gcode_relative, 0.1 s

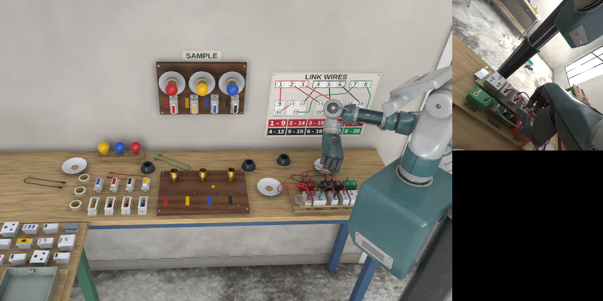R 406 -242 959, 2 16 -99, -83 55 7, 5, tips 18 33 106, 18 61 108, 6 43 74, -10 40 66, -21 39 59. Base. Camera -188 763 1916, 59 -51 -63, -63 -78 3

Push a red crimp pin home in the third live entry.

G91 G1 X11.4 Y2.4 Z-1.6 A1.2 B-0.2 C5.9 S4.8
